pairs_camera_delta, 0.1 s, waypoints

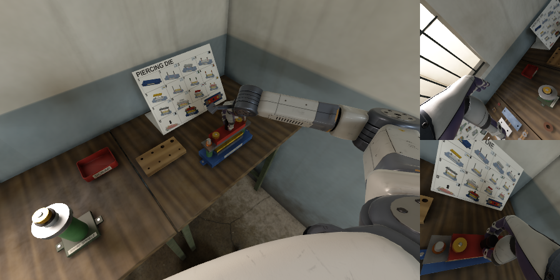R 73 -62 727, -1 64 77, -19 -76 63, 19, tips 14 29 124, 24 63 125, 6 63 125, -10 42 56, -22 41 51. L -590 62 128, 0 64 77, 35 72 -60, 96, tips 15 12 123, 21 -106 124, 4 -106 125, -13 -107 122, -28 -104 102. Base. Head -20 51. Camera 1518, 0 -63 -77

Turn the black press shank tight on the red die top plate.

R: position x=-1 y=+0 z=+0 rotation rx=+0.0 ry=+16.6 rz=+19.4 grip=-14 thumb thumb_x=+4 thumb_y=+15 thumb_z=-4 index index_x=-2 index_y=-8 index_z=-2 middle middle_x=+0 middle_y=-5 middle_z=-2 ring ring_x=+0 ring_y=+1 ring_z=+0 little little_x=+1 little_y=-1 little_z=+0 | L: position x=-1 y=-1 z=+1 | base forward=+0 left=+0 turn_left=+0.0
